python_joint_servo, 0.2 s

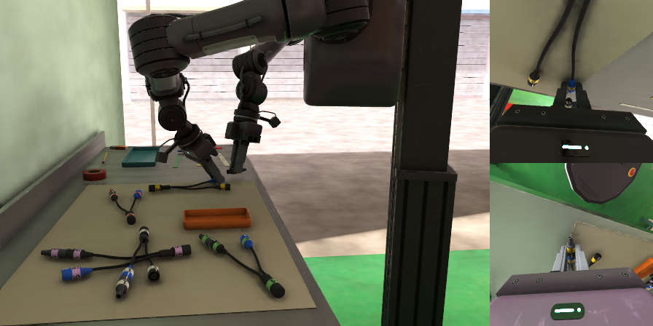R joints 97 60 -124 136 -49 -19 -67, 330 -140 858, 14 27 -95, -68 73 11, 15. L joints 78 10 -101 81 -61 21 25, 372 -103 839, -41 -39 -82, 68 -73 0, 17. Torso joints 728. Base. Camera 39 1026 1136, 22 -95 -22, -97 -22 0
right.servo_j([1.691, 1.054, -2.161, 2.365, -0.847, -0.327, -1.174])
right.gripper.move(0.015)
left.servo_j([1.355, 0.172, -1.764, 1.406, -1.060, 0.374, 0.432])
left.gripper.move(0.017)
torso.move(0.728)
base.move(0.000, 0.000, 0.000)

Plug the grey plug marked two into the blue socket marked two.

right.gripper.move(0.000)
left.gripper.move(0.000)
